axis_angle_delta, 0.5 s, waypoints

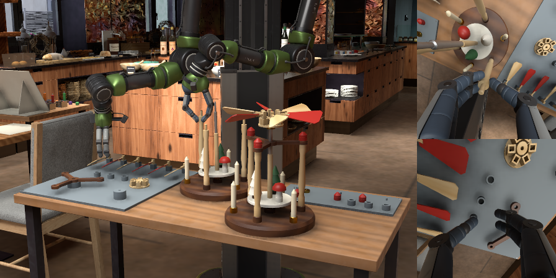R 228 -540 99, 7 0 -100, 100 3 7, 29, tips 0 -24 146, 12 22 147, -12 22 146. L 282 -208 223, 2 12 -99, -16 -98 -13, 6, tips 0 11 144, 12 -12 146, -12 -12 146. Base. Camera 2119 -200 539, -98 1 -21, 1 100 -1

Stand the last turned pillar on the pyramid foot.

right position: 0.0 0.0 0.0; rotation: -0.09 0.15 0.98 0.1; thumb: 0.0 0.0 0.0; index: 0.0 0.0 0.0; middle: 0.0 0.0 0.0
left position: 0.0 0.0 -0.9; gripper: 0.0; thumb: 0.0 -1.6 -0.8; index: 0.0 1.4 -0.7; middle: 0.0 1.5 -0.7
base: 0.0 0.0 0.0
